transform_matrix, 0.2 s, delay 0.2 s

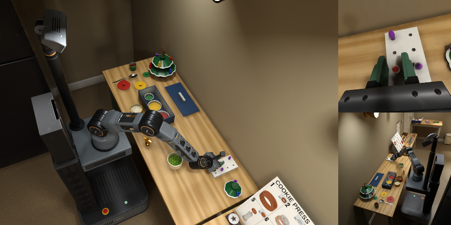R 595 -382 49, 83 -1 -56, -1 -100 -1, 28. Base. Camera -36 -858 1397, 31 53 -79, 90 -44 6
matrix: 0.564 -0.013 0.826 0.595 -0.012 -1.000 -0.008 -0.382 0.826 -0.005 -0.564 0.049; gripper: 0.028
base: 0.000 0.000 0.000

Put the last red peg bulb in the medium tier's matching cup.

matrix: 0.563 -0.013 0.826 0.594 -0.012 -1.000 -0.008 -0.382 0.826 -0.005 -0.563 0.045; gripper: 0.009
